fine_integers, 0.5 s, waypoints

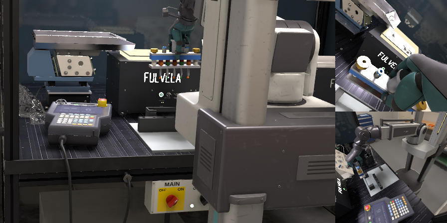R 682 47 252, 0 0 -100, 100 -1 0, 24, tips 15 27 122, 23 66 123, 6 67 122, -8 29 64, -16 31 56. Base. Camera -1124 626 509, 93 -29 -23, -28 -96 6
68177,4656,25159,22304,22086,1,2400,1456,2746,12178,2291,6610,12321,571,6683,12244,-758,2854,6449,-1638,3083,5623,0,0,0

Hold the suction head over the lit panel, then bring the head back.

65738,4718,17074,22332,22119,-74,902,1907,6126,10585,2074,4603,11729,527,5147,11617,-784,2892,6313,-1619,3083,5741,-2,11,0
